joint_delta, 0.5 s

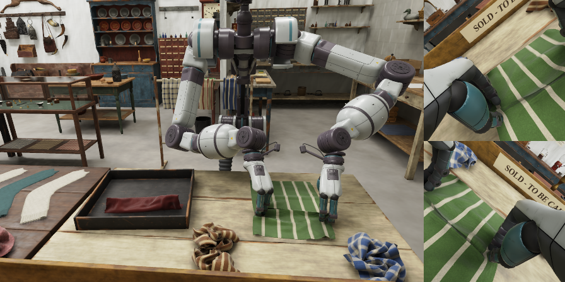R joints 41 12 -47 101 4 -79 40, 654 80 822, 2 0 -100, 98 18 2, 0, tips 17 47 154, 26 64 155, 5 63 155. L joints 75 61 -90 107 33 -48 63, 659 288 821, -2 1 -100, -99 10 2, 15, tips 22 -40 153, 30 -75 155, 6 -75 155. Torso joints 533. Base. Camera 1499 11 1402, -93 -11 -36, -11 99 -2

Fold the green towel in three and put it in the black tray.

R500500500499501501500500t507528490i503481492m501491496 L496504501506496499503485t500491500i500512499m500511499 B500500500
